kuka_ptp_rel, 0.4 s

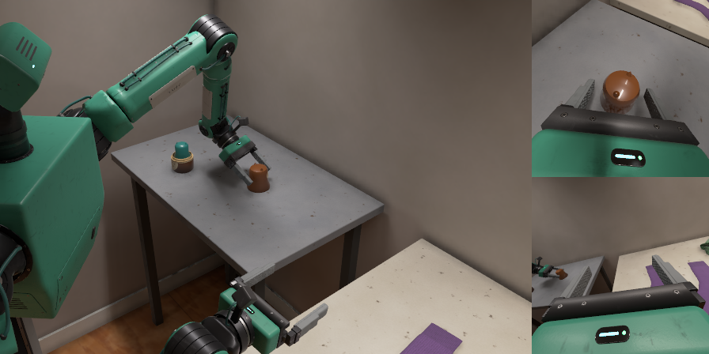R joints 23 34 -11 129 -116 49 0, 570 -146 1082, 66 75 -7, 74 -66 -11, 110. L joints 123 33 133 104 93 76 -161, 458 581 865, 69 -41 -60, -51 -86 1, 90. Torso joints 586. Base. Camera 558 -804 1709, -5 85 -52, 100 6 1

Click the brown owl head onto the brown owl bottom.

L: PTP_REL {A1 -0.03, A2 -0.23, A3 -0.08, A4 0.07, A5 0.15, A6 -0.28, A7 -0.12}
L: GRIP(37.4)
